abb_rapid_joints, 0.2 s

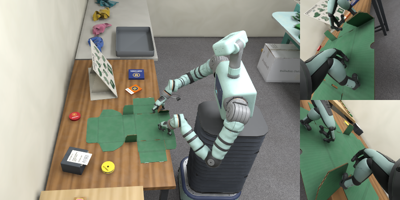R joints 32 36 -36 123 52 -85 50, 450 -80 45, 11 7 -99, 81 56 13, 28, tips 15 11 90, 13 68 92, 5 37 62. L joints 20 18 -29 121 52 -100 37, 408 64 1, 0 0 -100, -78 63 0, 29, tips 14 -10 91, 13 -67 91, 6 -36 63. Torso joints 226. Base. Camera 563 1270 1292, -3 -76 -65, -100 1 4
T_ROB_R: MoveAbsJ [31.6,35.5,-35.8,122.8,51.9,-85.4,49.9], vmax, fine, tool0;
T_ROB_R: g_MoveTo 28.2;
T_ROB_R: Set_thumb [14.6,11.4,90.5];
T_ROB_R: Set_index [12.9,67.6,91.5];
T_ROB_R: Set_middle [5.2,36.8,62.1];
T_ROB_L: MoveAbsJ [20.2,18.4,-28.9,121.1,51.5,-99.6,36.6], vmax, fine, tool0;
T_ROB_L: g_MoveTo 28.7;
T_ROB_L: Set_thumb [14.0,-10.5,90.6];
T_ROB_L: Set_index [13.4,-67.0,91.5];
T_ROB_L: Set_middle [5.5,-36.5,62.7];
Set_torso [226.3];
Set_base [0.0,0.0,0.0];

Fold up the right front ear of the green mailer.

T_ROB_R: MoveAbsJ [30.8,31.6,-37.1,122.4,46.0,-88.6,55.3], vmax, fine, tool0;
T_ROB_R: g_MoveTo 29.0;
T_ROB_R: Set_thumb [13.6,10.2,90.5];
T_ROB_R: Set_index [12.6,67.9,91.4];
T_ROB_R: Set_middle [5.5,36.7,63.1];
T_ROB_L: MoveAbsJ [19.8,18.5,-29.0,120.7,50.9,-98.5,36.0], vmax, fine, tool0;
T_ROB_L: g_MoveTo 30.0;
T_ROB_L: Set_thumb [14.5,-10.4,90.9];
T_ROB_L: Set_index [12.6,-67.9,91.3];
T_ROB_L: Set_middle [5.6,-36.5,62.8];
Set_base [-0.1,0.0,0.0];
